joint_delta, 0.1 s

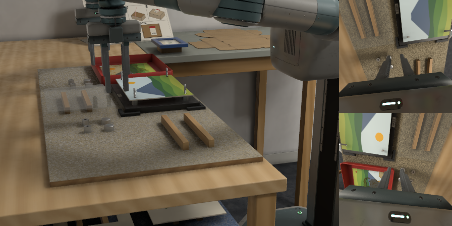R joints 107 27 -101 81 -74 89 -38, 685 -158 101, -1 1 -100, 100 0 -1, 32. L joints 103 29 -94 81 101 -94 -38, 685 172 101, -1 0 -100, -100 0 1, 34. Torso joints 579. Base. Camera 882 1459 452, -24 -92 -31, -97 26 -1

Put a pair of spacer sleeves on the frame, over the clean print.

R473446500333485511391500 L481452499340478499393497 B500500500
